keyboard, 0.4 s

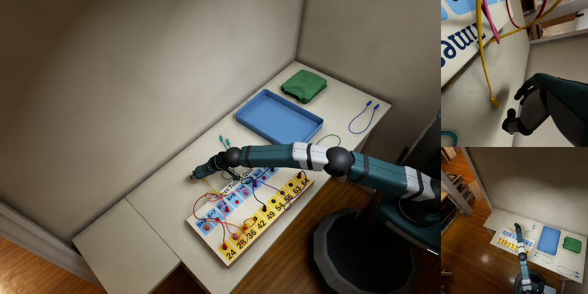R -165 1047 671, -23 81 54, -92 0 -40, 13, tips 17 27 106, 17 66 108, 6 44 74. Base. Camera 1098, -6 79 61, 100 8 0

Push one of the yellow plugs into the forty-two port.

> f4 x1 thumb 0 2 0 index 1 0 0
